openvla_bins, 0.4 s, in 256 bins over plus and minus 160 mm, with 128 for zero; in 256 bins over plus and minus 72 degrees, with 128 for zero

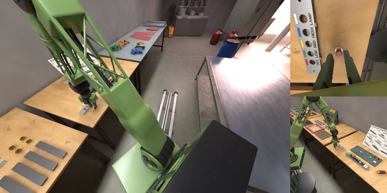R -419 88 797, 0 67 74, 100 3 -3, 26. Base. Camera 676, 0 -68 -74

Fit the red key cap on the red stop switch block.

128 130 130 128 128 128 63 128 128 128
